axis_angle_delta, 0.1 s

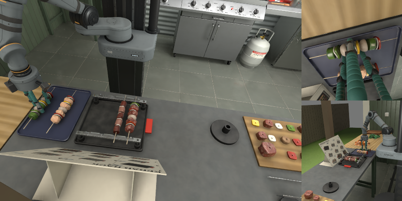R 441 -289 833, 0 0 -100, -87 -50 0, 48. Base. Camera 924 232 1499, -68 -1 -73, -12 99 9

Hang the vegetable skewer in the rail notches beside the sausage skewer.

position: -0.1 0.1 2.7; rotation: -0.42 -0.90 0.08 0.1; gripper: 4.5
base: 0.0 0.0 0.0
